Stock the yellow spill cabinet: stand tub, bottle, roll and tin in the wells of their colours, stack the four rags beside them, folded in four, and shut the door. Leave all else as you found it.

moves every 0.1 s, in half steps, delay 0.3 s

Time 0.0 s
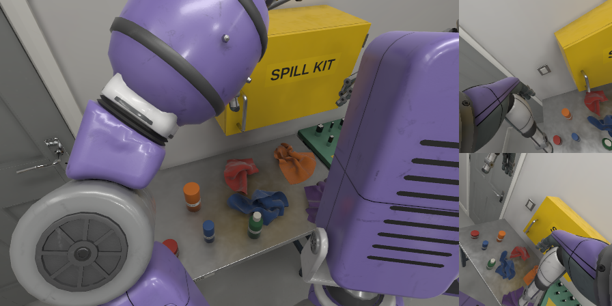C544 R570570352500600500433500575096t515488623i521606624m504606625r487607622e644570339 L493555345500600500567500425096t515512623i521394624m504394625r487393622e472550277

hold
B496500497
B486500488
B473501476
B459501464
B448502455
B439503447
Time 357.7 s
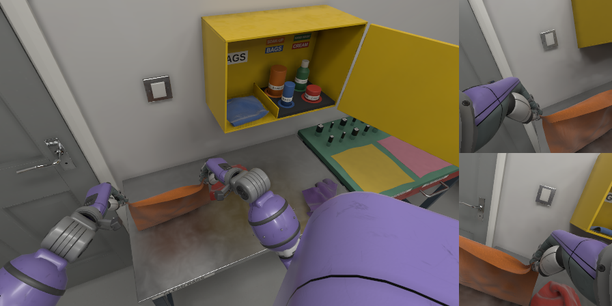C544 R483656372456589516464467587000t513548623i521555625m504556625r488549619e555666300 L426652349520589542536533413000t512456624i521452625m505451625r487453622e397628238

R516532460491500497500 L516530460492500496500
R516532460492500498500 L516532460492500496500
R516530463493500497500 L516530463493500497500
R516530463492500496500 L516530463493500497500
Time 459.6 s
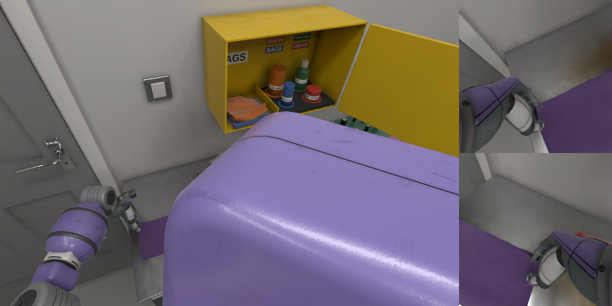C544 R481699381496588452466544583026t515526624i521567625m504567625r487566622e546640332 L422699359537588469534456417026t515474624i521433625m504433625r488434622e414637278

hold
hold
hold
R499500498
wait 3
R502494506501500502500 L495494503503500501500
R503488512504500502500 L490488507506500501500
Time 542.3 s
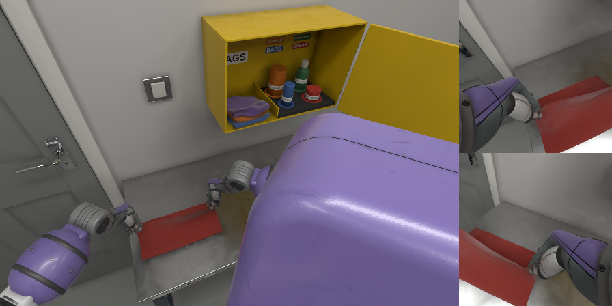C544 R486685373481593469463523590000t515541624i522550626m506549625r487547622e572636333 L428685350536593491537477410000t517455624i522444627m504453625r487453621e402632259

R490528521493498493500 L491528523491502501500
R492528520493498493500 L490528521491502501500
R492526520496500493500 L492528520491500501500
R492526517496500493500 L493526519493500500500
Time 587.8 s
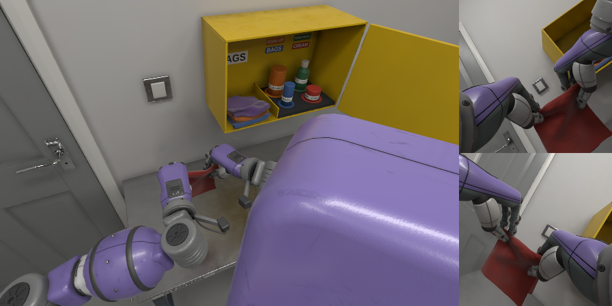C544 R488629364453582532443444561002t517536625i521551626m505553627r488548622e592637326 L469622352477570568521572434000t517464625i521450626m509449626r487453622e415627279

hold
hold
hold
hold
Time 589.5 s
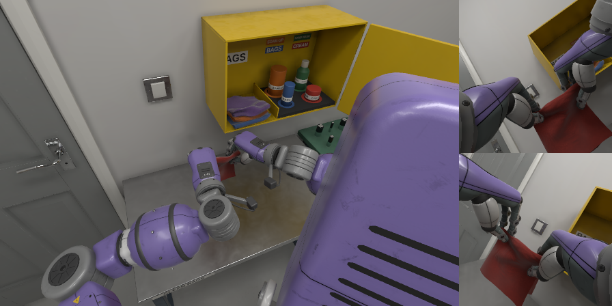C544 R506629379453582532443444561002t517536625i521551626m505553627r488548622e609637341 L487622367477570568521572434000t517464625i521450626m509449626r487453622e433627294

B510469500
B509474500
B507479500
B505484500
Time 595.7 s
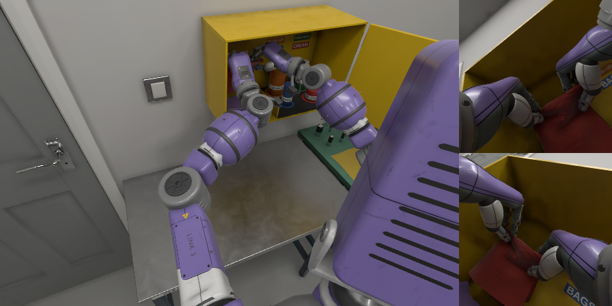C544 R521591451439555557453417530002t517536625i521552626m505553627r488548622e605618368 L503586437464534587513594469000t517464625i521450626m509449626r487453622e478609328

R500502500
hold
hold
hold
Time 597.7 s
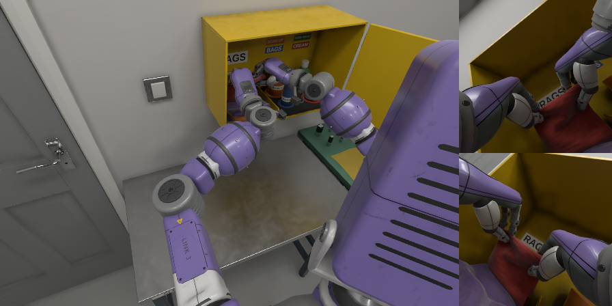C544 R524603444444567548448426542002t517536625i521552626m505553627r488548622e612622366 L506597430466546582517589457000t517464625i521450626m509449626r487453622e474613326

R508518483488498493500 L508524480489500495500
R506516484488500493500 L507524481491500497500
R505516487488500496500 L508526483491500497500
R504518488488500496500 L507526486491500497500
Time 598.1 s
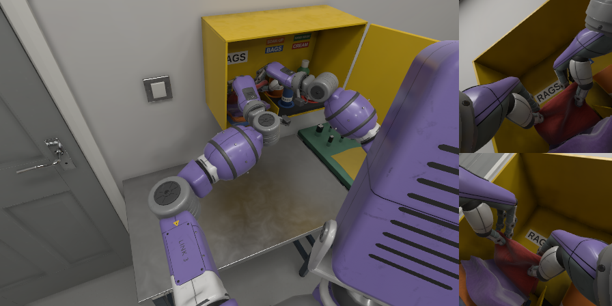C544 R526606439446573542445431548002t517536625i521552626m505553627r488548622e615621365 L508602425468553579520585451000t517464625i521450626m509449626r487453622e472614325

R505518489489500495500m500485492 L507524486491498497500
R505516489491500497500 L505524487491498497500
R504512492493500497500 L503516491493500497500
hold
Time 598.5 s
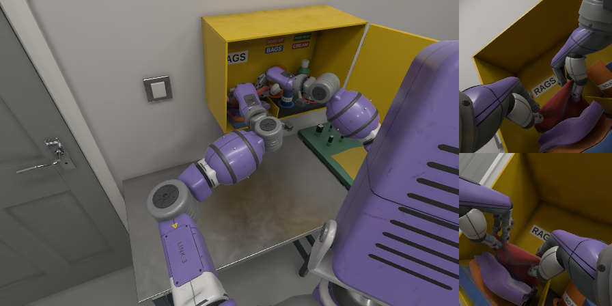C544 R527610436449578535443438554002t517536625i521552626m505553627r488548622e617621364 L509608421469559575522581445000t517464625i521450626m509449626r487453622e471617325

hold
hold
hold
hold
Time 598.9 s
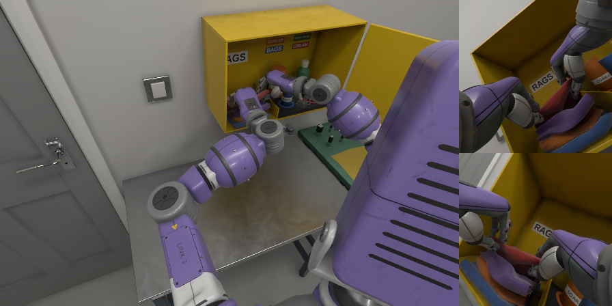C544 R527612435450580533442440556002t517536625i521552626m504553626r488548622e618621364 L510610419470562573523579443000t517464625i521450626m509449626r487453622e471617325

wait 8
Rt503539480i497475488m501487493
Rt501524489i498488494m501496496r499506500
Rt499504497i499504499m501506498r500510500
Rt499495499i500508499m502511499r500514500
Rt499493500i501512499m501510500r500511500
Rt499491501i501511499m500508500r500507500
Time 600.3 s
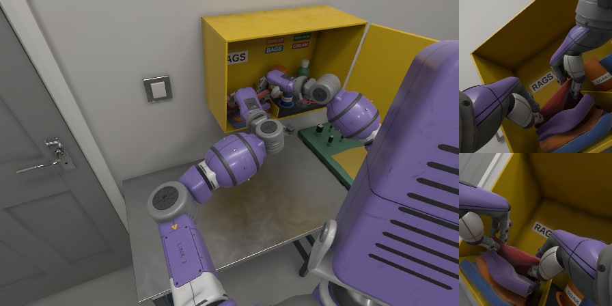C544 R527612435449580533442440556002t516536625i520552626m503553626r487550622e618621364 L510610419470562573523579443000t517464625i521450626m509449626r487453622e471617325

Rt499496500i500505500m500502500
Rt500499500
Ri500498501
Rt500501501
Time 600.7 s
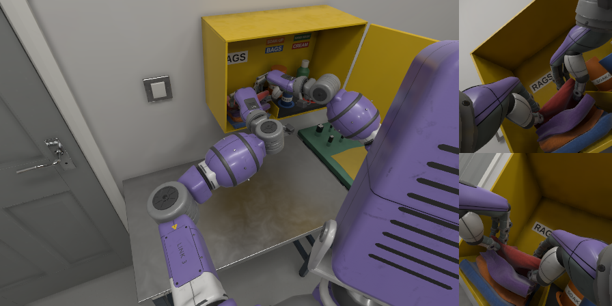C544 R527612435450580533442440556020t515530624i521565625m504565625r487563622e618621364 L510610419470562573523579443000t517464625i521450626m509449626r487453622e471617325

hold
Rt500501500
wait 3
R503490493t500495500i500505500m500505501r500505500
R508480487497500499500t500491500i500509500m500509501r500509500
R510472483496500498500
R512474482496500498500m500504500 L502500499
R513474479496500498500
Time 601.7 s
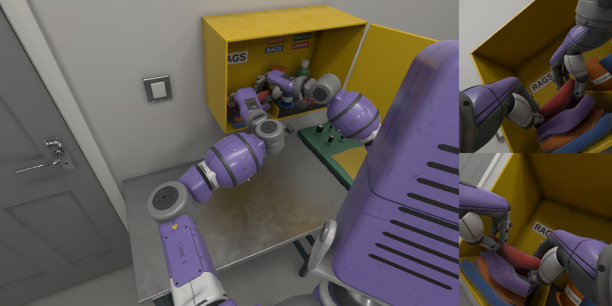C544 R528610434450580533442440556023t515528624i521566626m504566625r487566622e618620364 L510610419470562573523579443000t517464625i521450626m509449626r487453622e471617325

R518474476496500498500
R520476472494500499500
R521478467494498499500
R526476461
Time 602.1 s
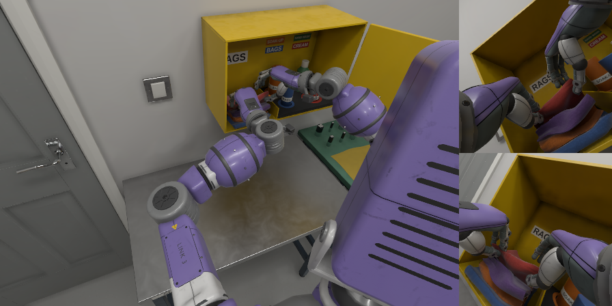C544 R530605430451581531442443558036t515522624i521572626m504572626r487573622e621617363 L510610419470562573523579443000t517464625i521450626m509449626r487453622e471617325

R530472458499500498500
R535470455499500498500
R534472453
R522482468
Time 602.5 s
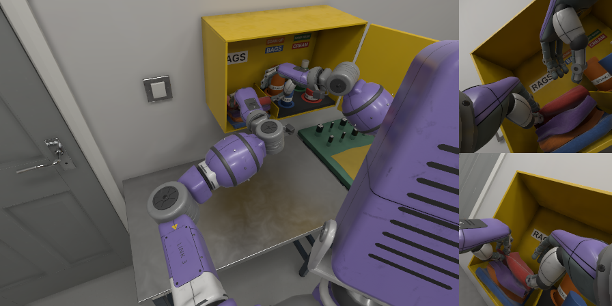C544 R535600423451582528441445559036t515521624i521572626m504572626r487573622e626616361 L510610419470562573523579443000t517464625i521450626m509449626r487453622e471617325

hold
hold
R498500501
hold
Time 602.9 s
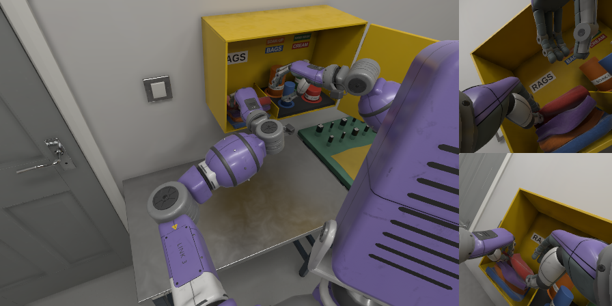C544 R541596415452583528441445559036t515521624i521572626m504572626r487573622e631614359 L510610419470562573523579443000t517464625i521450626m509449626r487453622e471617325

hold
hold
Lt503460479i497525487
Lt501470486i498515493m496508495r500495500
Lt499490496i499499498m496496499r499486501
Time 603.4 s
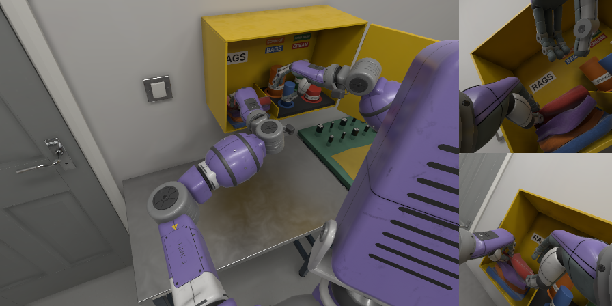C544 R541596415452583528440445559036t515521624i521572626m504572626r487573622e631614359 L510610419470562573523579443000t517464625i521450626m509449626r487453622e471617325

Lt498506500i500487500m497488500r499484500
Lt497510500i499484500m499486499r501489500
Lt498512500i500487499m499487499r501492499
Lt499506501i500494500m499495500
Lt500501500i500501500r500497500
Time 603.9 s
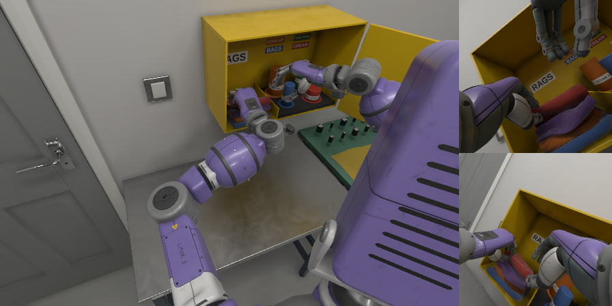C544 R541596415452583528440445559036t515521624i521572626m504572626r487573622e631614359 L510610419470562573523579443013t516467624i521439626m505439625r487438622e471617325

hold
Li500502500m500501500
hold
hold
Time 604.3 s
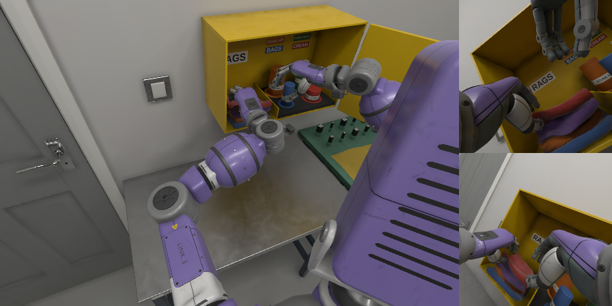C544 R541596415452583528440445559036t515521624i521572626m504572626r487573622e631614359 L510610419470562573523579443023t515472624i521435626m504434625r488434622e471617325

R505500497497504499500 L503496491
R510498493497508499500 L508492480503500501500
R512496489496510498500 L510486472e493492497
R512496489496508498500 L509486470499502498500e491488497
R512498489496508498500 L507482467494502494500
R513500491496510498500 L506480462490504492500
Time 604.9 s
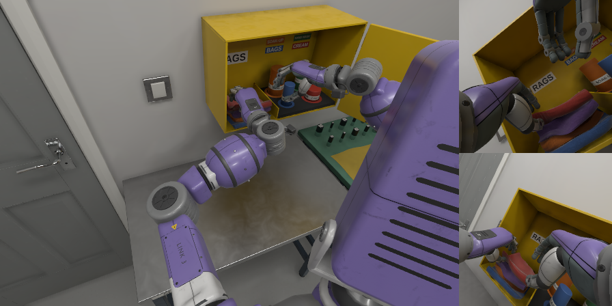C544 R542595415453584528442446562036t515521624i521572626m504572626r487573622e632613358 L511609417470561574523579444023t515472624i521435625m504434625r488434622e470617324

R512498489496510498500 L505474458489506491500
R512498489496508498500 L501474456486506490500
R512498489496508498500 L495472453483508485500
R513496491496508498500 L488470450479508480500e474480486
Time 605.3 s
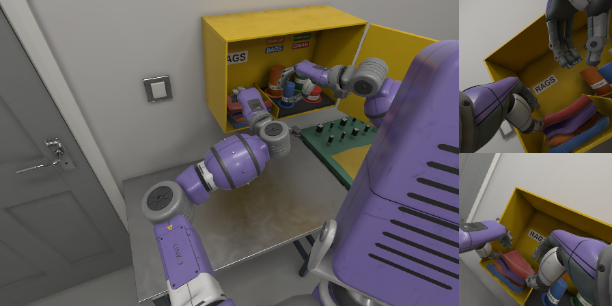C544 R545595412456585529446449567036t515521624i521572626m504572626r487573622e634612357 L513605409474565572525576440023t515472624i521435625m504434625r488434622e468615323

R513496491496508498500 L484468448477510477500e473478485
R511498491497508499500 L483468449478510478500
R507500493497506499500 L488480467486506486500
L496492486
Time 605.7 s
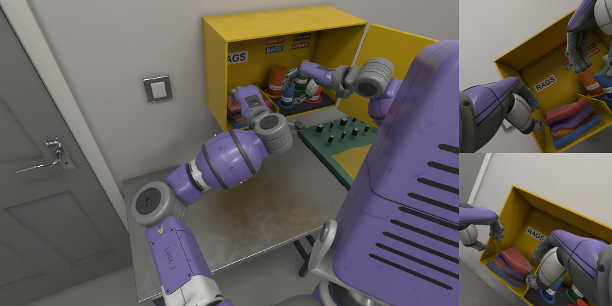C544 R547595410459586529449452571036t515521624i521572626m504572626r487573622e635611357 L512600399486575564529565430023t515472624i521435625m504434625r488434622e463612321

L500500500497500499500
hold
hold
hold
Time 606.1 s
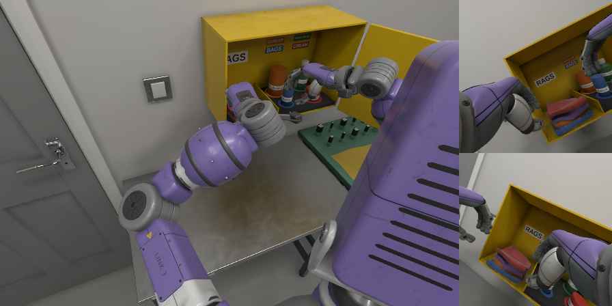C544 R549594409460587529452453574036t515521624i521572626m504572626r487573622e636611356 L510597393495581558532556423023t515472624i521435625m504434625r488434622e461610319

L513536508504496507500
L526570514509492513500
L536592517511492517500
L536588517510492515500e524538510
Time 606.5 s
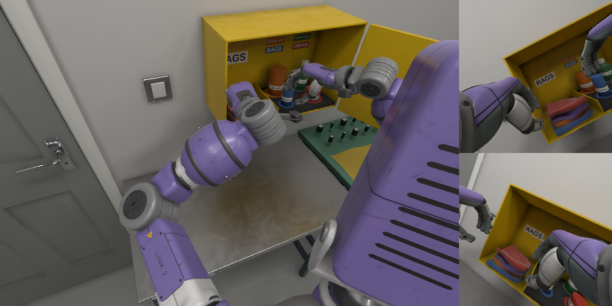C544 R549594409460587529451453574036t515521624i521572626m504572626r487573622e635611356 L510597393495582558532556423023t515472624i521435625m504434625r488434622e461611320

L531586518510492515500e527534511
Re505494497 L528578520509492513500e528532510
L521566527507494510500
L514554532506496508500
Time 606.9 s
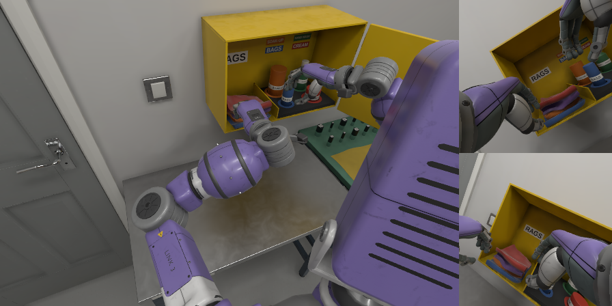C544 R549594409460587529451453574036t515521624i521572626m504572626r487573622e635611356 L517615397483576563529565430023t515472624i521435625m504434625r488434622e466620322

L507542532502496506500
L501528531502498503500
L496514527
L493508522
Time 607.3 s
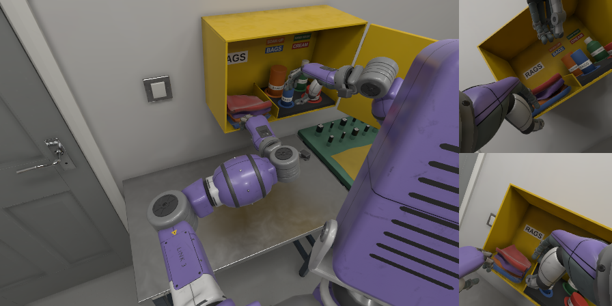C544 R549594409460587529451453574036t515521624i521572626m504572626r487573622e636610356 L520627403474571565527570434023t515472624i521435625m504434625r488434622e472625323

L494500516
L495498513
L495500511
L495500511
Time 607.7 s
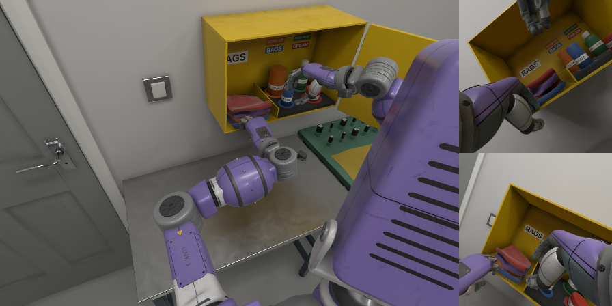C544 R549594409460587529451453574036t515521624i521572626m504572626r487573622e636610356 L519630408473571566527571435023t515472624i521435625m504434625r488434622e473626324

L495500511e499492503
L495500511
hold
hold
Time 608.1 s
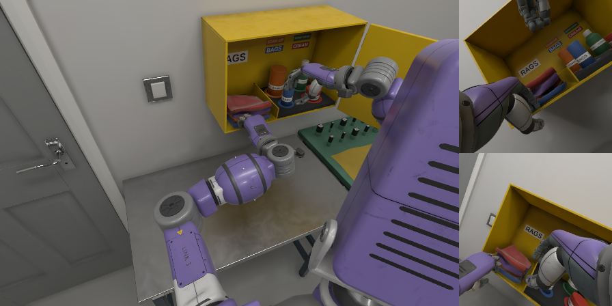C544 R549594409460587529451453574036t515521624i521572626m504572626r487573622e636610356 L518630410474571566527571435023t515472624i521435625m504434625r488434622e473625324

hold
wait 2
L504498492
L507496481
L505494472
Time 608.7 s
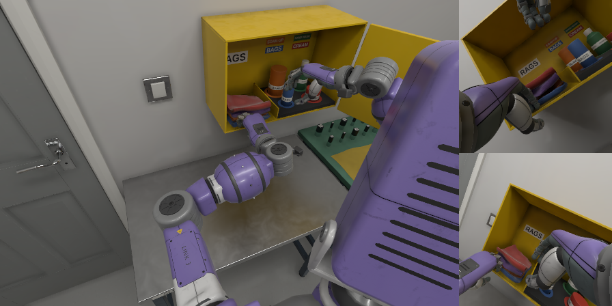C544 R549594409460587529451453574036t515521624i521572626m504572626r487573622e636610356 L518630411474571566527571435023t515472624i521435625m504434625r488434622e473625324

L500492468499502498500
L495488460498504494500
L486482451497506492500
L482478445498508489500e454496475
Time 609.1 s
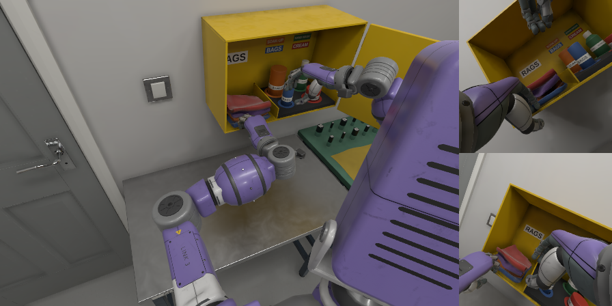C544 R549594409460587529451453574036t515521624i521572626m504572626r487573622e636610356 L519629406474571566527571434023t515472624i521435625m504434625r488434622e471625323

L481480447498508489500e456494474
L487488466497506492500
hold
L500500500
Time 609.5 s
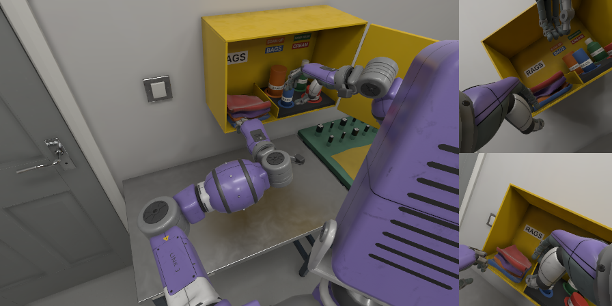C544 R549594409460587529451453574036t515521624i521572626m504572626r487573622e636610356 L516625397482573566528568432023t515472624i521435625m504434625r488434622e465626320

hold
hold
hold
Re495508503
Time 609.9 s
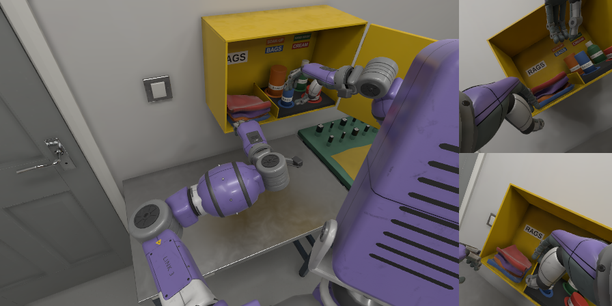C544 R549594409460587529451453574036t515521624i521572626m504572626r487573622e636610356 L515624394484574565528567431023t515472624i521435625m504434625r488434622e462625318

Re487524509
Re476534514
Re470536516
Re467536515
Re472532512
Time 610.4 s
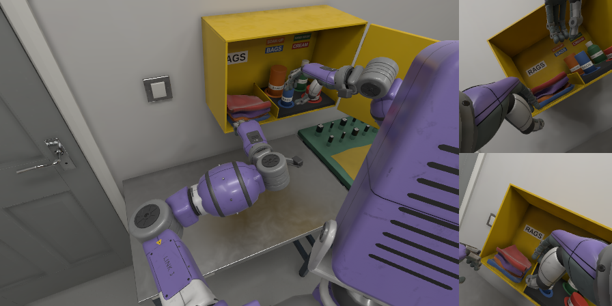C544 R549595409460587529451453574036t515521624i521572626m504572626r487573622e633614358 L515625394484574565528567431023t515472624i521435625m504434625r488434622e462625318

hold
hold
hold
B498499500
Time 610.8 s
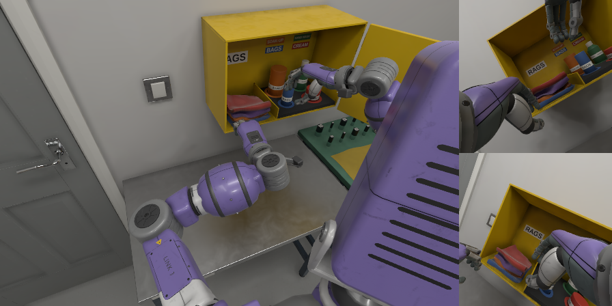C544 R549594409460587529452453574036t515521624i521572626m504572626r487573622e629619360 L515624394484574565528567431023t515472624i521435625m504434625r488434622e462625318

B490495500
B478488500
B465481499
B454475499
B446472499
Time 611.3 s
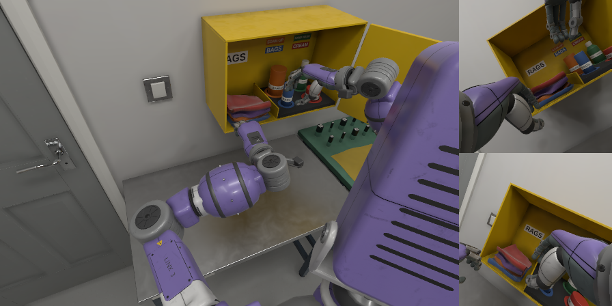C544 R551595407460587529451453574036t515521624i521572626m504572626r487573622e631619357 L518625392485574565528566431023t515472624i521435625m504434625r488434622e465625315

B442470499
B443470499
B445470499
B451473499
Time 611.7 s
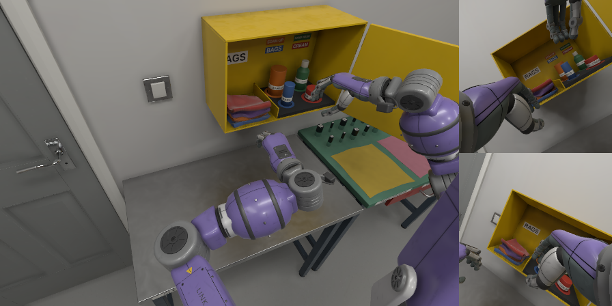C544 R570594392460587529452453574036t515521624i521572626m504572626r487573622e650619342 L537624376485574565528567431023t515472624i521435625m504434625r488434622e483625301

B460478499
B470484500
B482491500
hold
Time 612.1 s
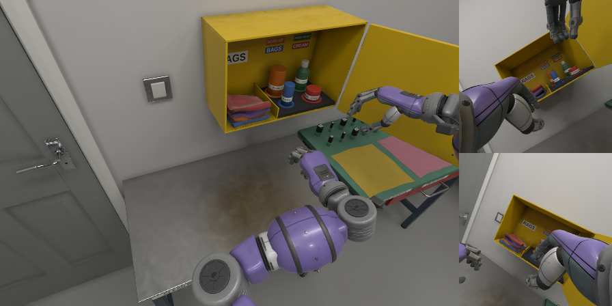C544 R590594376460587529452453574036t515521624i521572626m504572626r487573622e668619327 L556624361485574566528567431023t515472624i521435625m504434625r488434622e502625286

hold
hold
hold
hold
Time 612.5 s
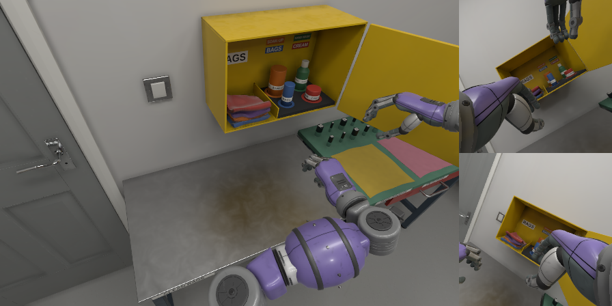C544 R593594373460587529452453574036t515521624i521572626m504572626r487573622e672619323 L560624358485574565528567431023t515472624i521435625m504434625r488434622e505625283

hold
hold
hold
R531512489495504513500t500496500i500504500m500504500r500504500 L483504490
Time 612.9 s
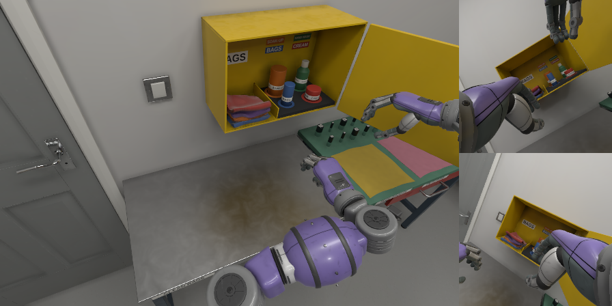C544 R593594373460587529452453574036t515521624i521572626m504572626r487573622e672619324 L560624358485574565528567431023t515472624i521435625m504434625r488434622e505625283

R563524475489508527500t500494500i500506500m500506500r500506500 L466508482501502502500
R580532468485510532500 L457512476
R575530469485510532500 L460510476
R558524475488508525500e589490414 L466510482
R545518482491506518500e580462418 L475508488499502503500
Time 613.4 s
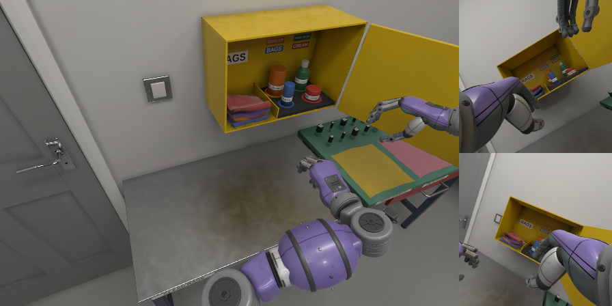C544 R601597370451583527460451578044t515517624i521577626m504576626r487577622e685624314 L555626356485574566527567431023t515472624i521435625m504434625r488434622e500627278

R535514484491504516500e563456426 L478506488e478496481
R531514482491504516500e529512454 L478506488e478498481
R542516479492506520500e495590475 L472504487e476498475
R562528478488508525500e477638472 L467512483e470504467
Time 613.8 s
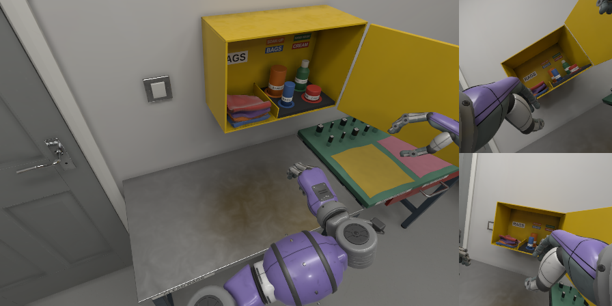C544 R611601366440576525472451583047t515516624i521578626m504578626r487579622e698621301 L549627353485573566526568431023t515472624i521435625m504434625r488434622e495628274

R576534473486510529500 L461512481501502502500
R578534469484510530500 L457512476
R575532469484510530500 L457510476
R575530471484510530500 L457510476
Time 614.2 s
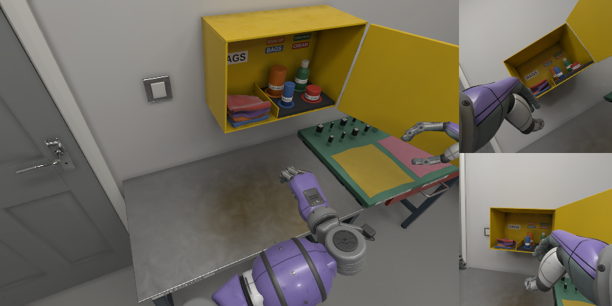C544 R621605361429566522485454587047t515516624i521578626m504578626r487579622e698641291 L543629350485573566525568431023t515472624i521435625m504434625r488434622e488628267

R576528470485510532500 L458512477501502502500
R575524469485510532500 L456512477e469494446
R574522470485510532500 L457512476499502503500e470490445
R575522471483510533500 L456512477e472490444
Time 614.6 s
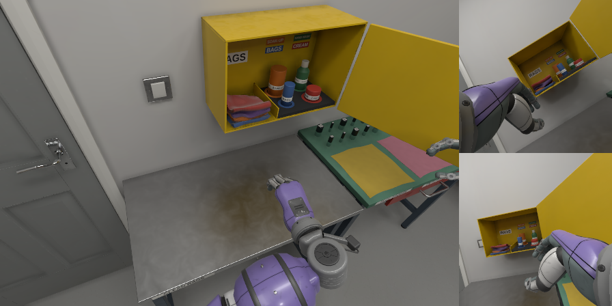C544 R636610354417551523501461592047t515516624i521578626m504578626r487579622e692659279 L534631345485573567524568431023t515472624i521435625m504434625r488434622e482629256

R573520473483508533500 L458512477
R573522473483508533500 L457512479501502502500
R570520472485510532500 L457510479
R572520471485510532500 L456512477
